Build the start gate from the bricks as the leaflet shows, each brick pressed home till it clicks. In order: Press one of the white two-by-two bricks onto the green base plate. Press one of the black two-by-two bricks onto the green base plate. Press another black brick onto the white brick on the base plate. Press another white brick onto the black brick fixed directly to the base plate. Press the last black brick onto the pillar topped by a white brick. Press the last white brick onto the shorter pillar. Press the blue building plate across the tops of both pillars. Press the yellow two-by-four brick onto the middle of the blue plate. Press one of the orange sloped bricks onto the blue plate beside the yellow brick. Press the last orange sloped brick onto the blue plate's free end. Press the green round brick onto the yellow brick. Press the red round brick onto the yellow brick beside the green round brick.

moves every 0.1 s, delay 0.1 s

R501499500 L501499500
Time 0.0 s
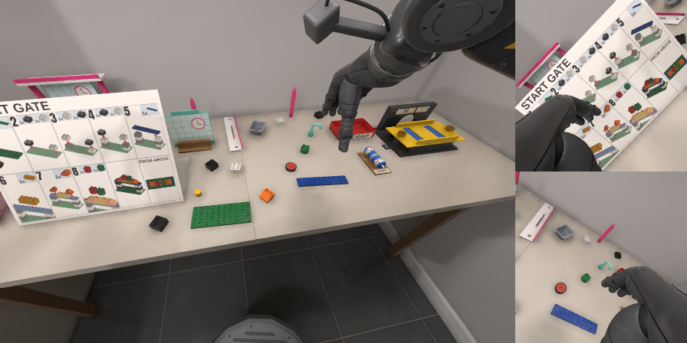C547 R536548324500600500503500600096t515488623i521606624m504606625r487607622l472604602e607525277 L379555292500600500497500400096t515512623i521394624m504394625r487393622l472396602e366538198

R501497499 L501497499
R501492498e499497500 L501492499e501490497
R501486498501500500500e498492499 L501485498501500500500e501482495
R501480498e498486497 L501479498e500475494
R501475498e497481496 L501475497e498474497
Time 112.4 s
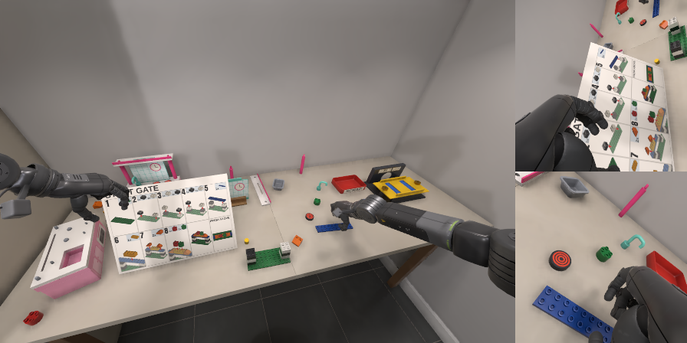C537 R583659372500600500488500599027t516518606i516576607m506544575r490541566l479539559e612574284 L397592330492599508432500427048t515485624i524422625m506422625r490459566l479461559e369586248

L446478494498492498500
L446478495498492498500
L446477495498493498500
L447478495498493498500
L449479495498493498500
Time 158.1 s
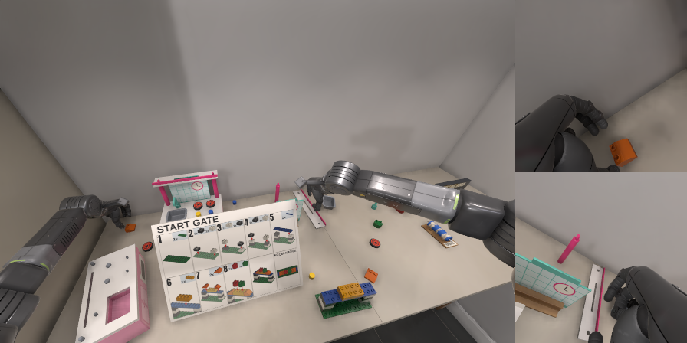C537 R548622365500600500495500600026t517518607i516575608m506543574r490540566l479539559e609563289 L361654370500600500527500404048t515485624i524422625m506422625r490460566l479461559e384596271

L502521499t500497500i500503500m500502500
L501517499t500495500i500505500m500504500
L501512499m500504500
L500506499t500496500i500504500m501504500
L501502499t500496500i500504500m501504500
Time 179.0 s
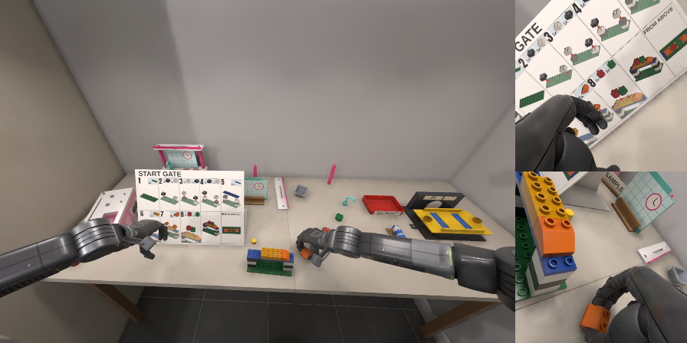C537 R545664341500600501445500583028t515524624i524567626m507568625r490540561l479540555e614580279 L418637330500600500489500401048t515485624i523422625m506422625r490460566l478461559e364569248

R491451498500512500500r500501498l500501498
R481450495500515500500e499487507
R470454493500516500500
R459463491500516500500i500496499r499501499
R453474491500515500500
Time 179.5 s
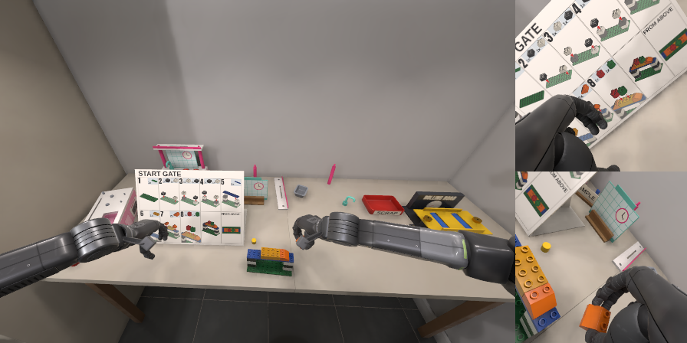C537 R536641339500600501465499594028t515524624i524567626m507568625r490541559l479541553e615575281 L418636330500600500489500401048t515485624i523422625m506422625r490460566l478461559e364569249

R448484490500515500500
R445491489499516500500
R446497488499516500500
R448501489500516500500
R456506490500516500500
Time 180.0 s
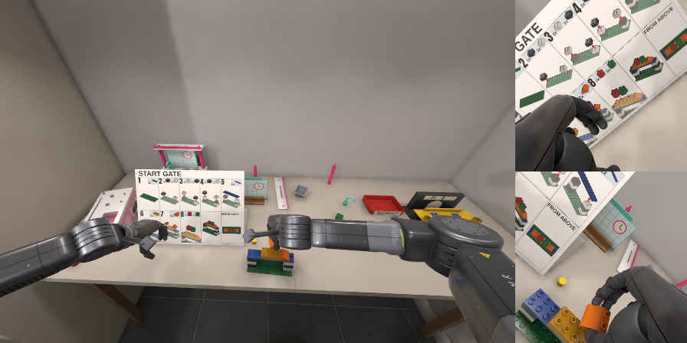C537 R510636334500600500491500600028t515524624i524567626m507568625r490541558l479541553e594580296 L418636330500600500489500401048t515485624i523422625m506422625r490460566l478461559e364569248

R467512492500516500500
R480513494500513500500e466508508
R492507497
hold
hold
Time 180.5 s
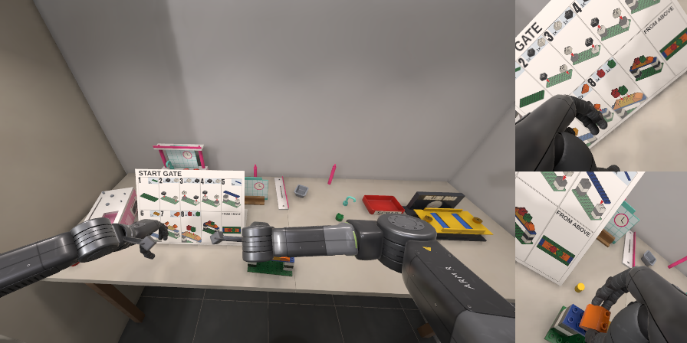C537 R498640332500600500511500599028t515524624i524567626m507568625r490541558l479541553e575586302 L418636330500600500489500401048t515485624i523422625m506422625r490460566l478461559e365569248

Rt502508499r500501500
R501500500t502510498i499495499m499495499
R501506501501501500500t503519495i498490497m499491497
R501512501501502500500t503528491i498485496m499487495
R502514500500502500500t503529490i498485495r500501499l500500499
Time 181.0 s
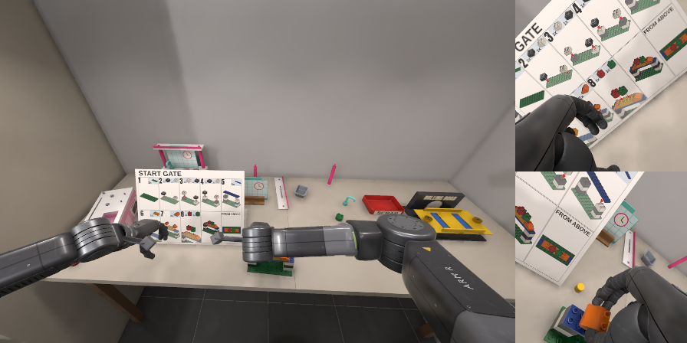C537 R498642332500600501511499599027t516525624i523567625m506567625r490542558l479541553e575586302 L418636330500600500488500401048t515485624i523422625m506422625r490460566l478461559e364569248

R502512500t503529490i498484495m500487495r500501498
R502508499l500501498
R502505499
R502502499
R501502500
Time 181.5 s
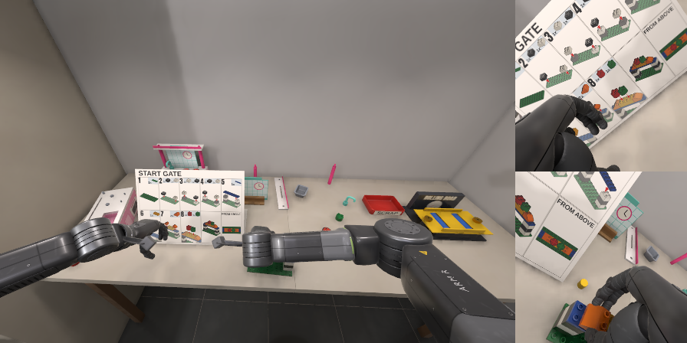C537 R498646332500600501513499599026t516526624i523566626m507566625r490543556l478542551e574588301 L418636330500600500489500401048t515485624i523422625m506422625r490460566l478461559e364569248

R501502499
R501502499
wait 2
R501500500
hold
R502500501
R502501500
hold
R501502499
R501504498
R501506498
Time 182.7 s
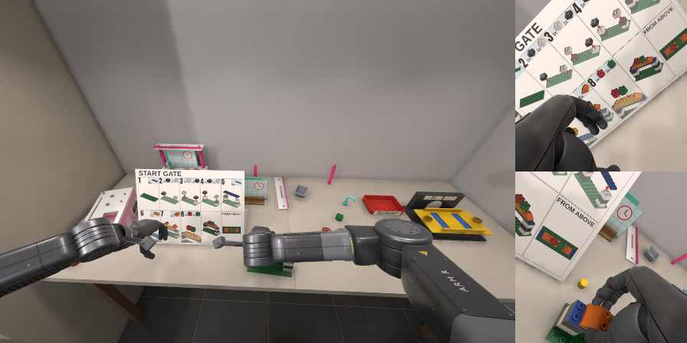C537 R499647333500600501513499599026t516526624i524566625m507566625r490543556l478542551e574589301 L418636330500600500489500401048t515485624i523422625m506422625r490460566l478461559e364569249

R501509499
R501512499
R501510498t502528490i498485495r500500499
hold
hold
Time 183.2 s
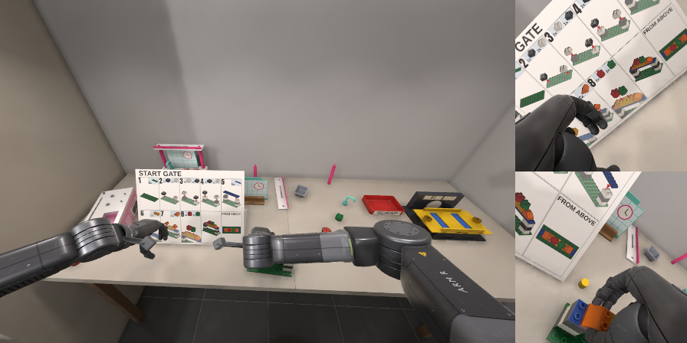C537 R498648333500600502513499599026t515526624i523566625m507566625r490543556l478542551e574589301 L418636331500600500489500401048t515485624i523422625m506422625r490460566l478461559e364569249

R501504499t502522494i499489497m499490497
R501499498t501508498i500496499m500497499
R501498498t500499500i500501500m500501500
Rt500499500i500501500m500501500
Rt500499500i500502500m500501500
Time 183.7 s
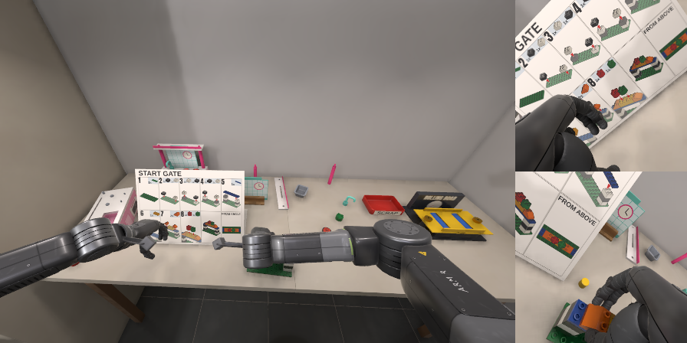C537 R498648332500600501513499599028t515524624i524567625m507567625r490543556l478542551e574589300 L418636330500600500489500401048t515485624i523422625m506422625r490460566l478461559e364569248

Rt500499500i500502500m500502500
Rt500495500i500506500m500506500r500499502l500499501
Rt500491500i500509500m500510500r500499504
R501499500t500493500m500508500l501498505
Rr500499506l501499503
Rr500500504l501499506
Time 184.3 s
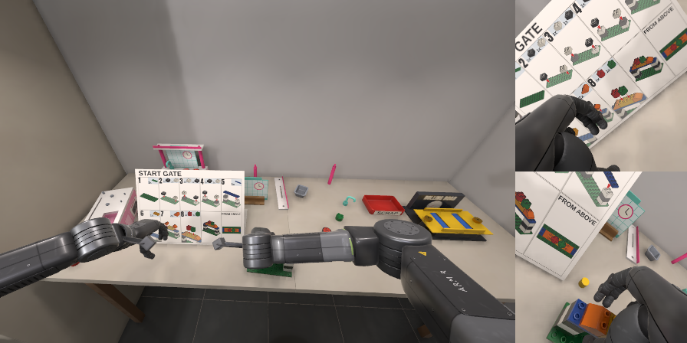C537 R498648332500600500513500599047t515516624i524577625m507578625r490542559l478540553e574589300 L418636330500600500489500401048t515485624i523422625m506422625r490460566l478461559e364569248

R501498500r500501503
Rr500500502l500499504
hold
Rr500499501l500500501
Rr500499501
hold
R502491500r500499501
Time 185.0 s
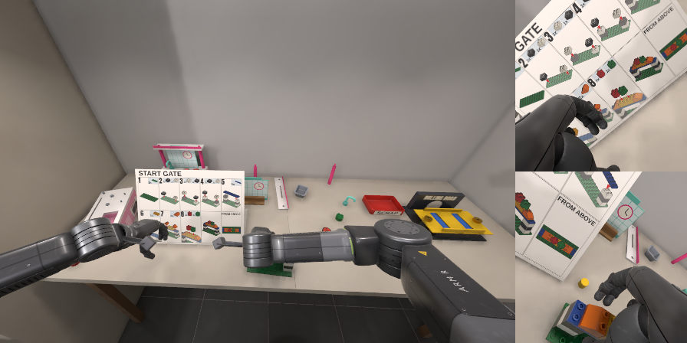C537 R498648332500600500513499599049t515515624i524578625m507579625r490541565l479539560e574589301 L418636330500600500489500401048t515485624i523422625m506422625r490460566l478461559e364569248

R503476500
R513470506500502500500
R530477515500503500500
R545489524500504500500e535491491
R551498527500504500500e538493487
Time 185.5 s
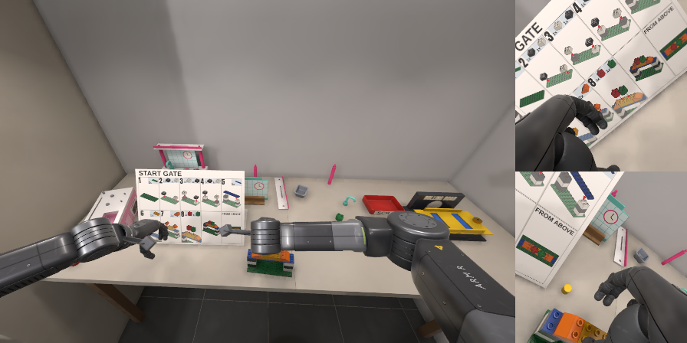C537 R506638336500600501515499599049t515515624i524578625m507579625r490540566l479539560e579583301 L418636330500600500489500401048t515485624i523422625m506422625r490460566l478461559e365569249

R553502528500504500500
R551504527500504500500
R551504528500504500500
R551504527500504500500
R551503527500504500500
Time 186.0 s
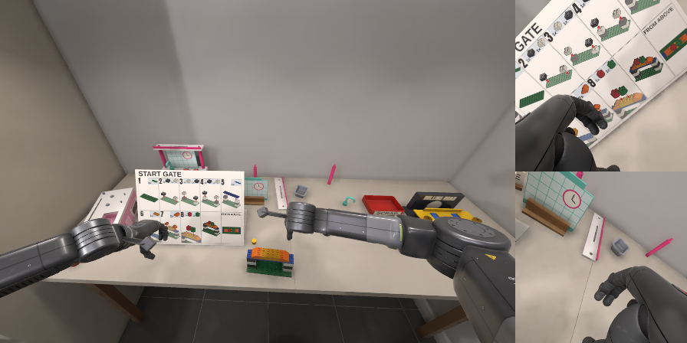C537 R531640350500600500522500598049t515515624i524578625m507579625r490540566l479539560e596580295 L418637330500600500488500401048t515485624i523422625m506422625r490460566l478461559e364569248

R552504527501504500500
R551504527501504501500
R552504527500504500500
R552504527500505500500
R551504527500504500500
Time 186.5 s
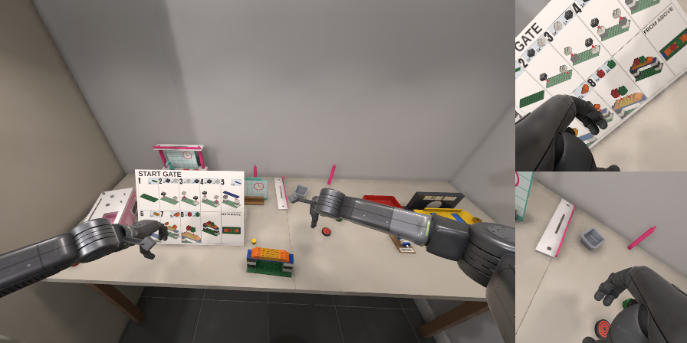C537 R555643364500600500529500596049t515515624i524578625m507579625r490540566l479539560e606577289 L418637330500600500489500401048t515485624i523422625m506422625r490460566l478461559e364569248

R551505527501504500500
R551506527501504500500
R550508526501504500500
R548510526500504500500
R541513522500504500500
